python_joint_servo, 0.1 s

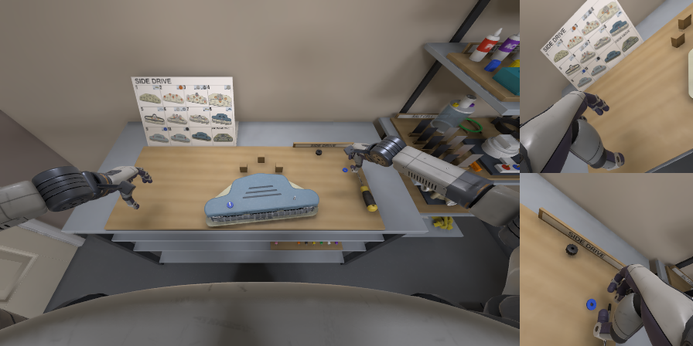R joints 48 58 -69 86 42 -45 47, 607 -374 59, 0 0 -100, 100 -9 0, 19, tips 17 23 106, 17 71 108, 6 44 74, -10 40 66, -22 39 59. L joints 75 92 -102 129 40 -45 59, 421 371 154, 0 0 -100, -100 1 0, 77, tips 15 -1 124, 23 -92 126, 6 -93 125, -10 -40 66, -22 -39 60. Torso joints 753. Base. Head 0 54. Camera 123 0 674, 58 0 -81, 0 -100 0
right.servo_j([0.846, 1.012, -1.202, 1.509, 0.738, -0.784, 0.827])
right.gripper.move(0.019)
right.move_thumb(0.017, 0.023, 0.106)
right.move_index(0.017, 0.071, 0.108)
right.move_middle(0.006, 0.044, 0.074)
right.move_ring(-0.010, 0.040, 0.066)
right.move_little(-0.022, 0.039, 0.059)
left.servo_j([1.315, 1.600, -1.777, 2.252, 0.694, -0.780, 1.026])
left.gripper.move(0.077)
left.move_thumb(0.015, -0.001, 0.124)
left.move_index(0.023, -0.092, 0.126)
left.move_middle(0.006, -0.093, 0.125)
left.move_ring(-0.010, -0.040, 0.066)
left.move_little(-0.022, -0.039, 0.060)
torso.move(0.753)
base.move(0.000, 0.000, 0.000)
head.move(-0.001, 0.951)

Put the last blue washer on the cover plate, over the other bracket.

right.servo_j([0.845, 1.012, -1.201, 1.511, 0.737, -0.785, 0.828])
right.move_thumb(0.017, 0.023, 0.107)
right.move_index(0.017, 0.071, 0.107)
right.move_middle(0.006, 0.044, 0.075)
right.move_little(-0.021, 0.040, 0.059)
left.move_ring(-0.010, -0.040, 0.065)
left.move_little(-0.021, -0.039, 0.059)
head.move(-0.003, 0.950)
